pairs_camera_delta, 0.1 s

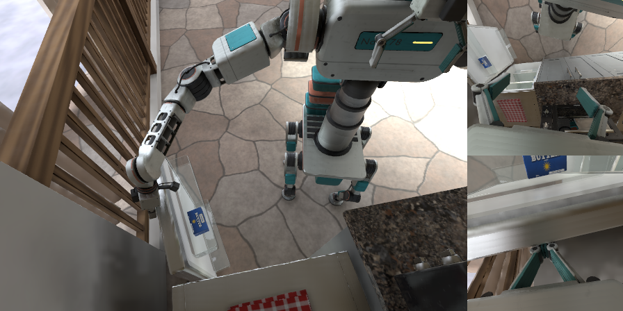R -300 217 897, -15 67 72, 39 71 -58, 0. L 411 -208 577, 2 63 78, 99 11 -11, 144. Camera 1663, -7 -52 -85

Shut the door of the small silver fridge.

R: position x=+58 y=-20 z=+12 rotation rx=-0.1 ry=+4.4 rz=-0.3 grip=+1 | L: position x=+0 y=+0 z=+0
